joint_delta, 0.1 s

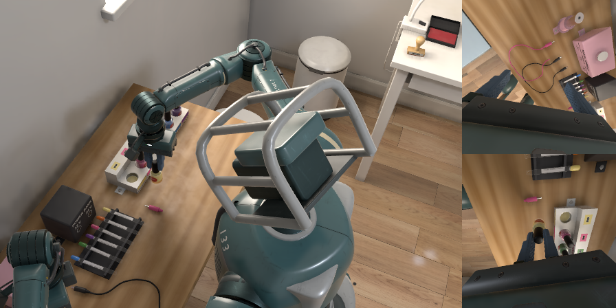R joints 88 55 -89 114 89 -90 -38, 412 -222 123, -2 0 -100, 99 13 -2, 18. L joints 111 56 -93 116 -73 98 -74, 389 227 244, -1 -1 -100, 71 -70 0, 110. Torso joints 365. Base. Camera -20 518 1234, 19 -60 -78, -94 -35 5

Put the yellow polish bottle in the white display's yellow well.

R505485499470501496310482 B500500500
